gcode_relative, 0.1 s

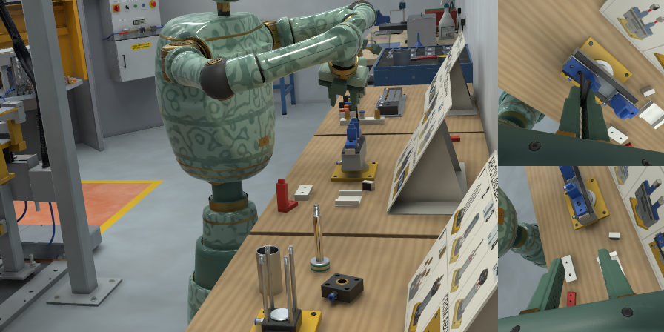R 493 -193 258, -26 56 -79, 97 15 -21, 42. L 410 88 207, 4 -2 -100, 66 -75 4, 4. Base. Camera 1147 -1761 610, -49 82 -28, 87 49 -9

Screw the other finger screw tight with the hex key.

T2 G91 G1 X0.5 Y-0.5 Z-0.7 A-0.4 B0.2 C11.7 S0.0
